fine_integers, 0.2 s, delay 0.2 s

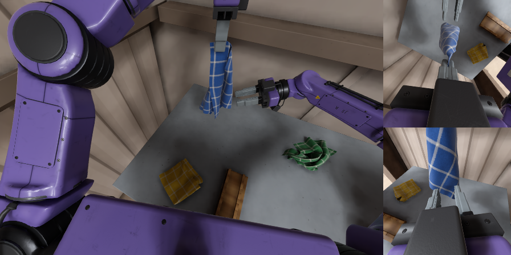R 528 -111 230, -8 93 -35, 98 13 14, 34. L 517 -7 420, 1 -4 -100, -100 -2 -1, 2. Base. Head 9 56. Camera 120 11 602, 55 8 -83, 15 -99 0
52815,-11140,23012,-12996,-16346,-10567,3365,51696,-656,42007,22280,-21801,563,205,0,0,0,1514,9783

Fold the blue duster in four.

52386,-10304,21524,-13285,-14011,-10724,3365,51851,-567,42414,22673,-21768,105,300,-1,0,-1,1512,9763
